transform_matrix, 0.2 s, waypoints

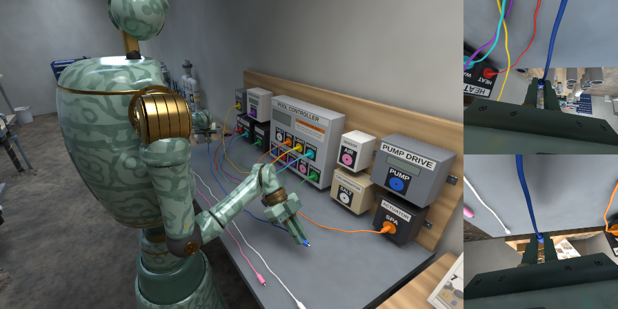R 347 -364 89, 17 -68 -71, 97 26 -2, 12. L 382 429 114, 30 64 -70, -90 44 2, 12. Base. Camera -37 -734 655, 38 79 -48, 89 -46 -6
right matrix: -0.195 0.966 0.171 0.347 0.685 0.259 -0.682 -0.364 -0.702 -0.016 -0.712 0.089; gripper: 0.012
left matrix: -0.322 -0.897 0.302 0.382 -0.627 0.441 0.642 0.429 -0.709 0.018 -0.705 0.114; gripper: 0.012
base: 0.000 0.000 0.000

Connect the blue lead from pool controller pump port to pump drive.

right matrix: -0.291 0.917 0.273 0.367 0.646 0.399 -0.651 -0.376 -0.705 -0.013 -0.709 0.111; gripper: 0.000
left matrix: -0.403 -0.832 0.381 0.393 -0.577 0.554 0.600 0.403 -0.710 0.022 -0.703 0.158; gripper: 0.000
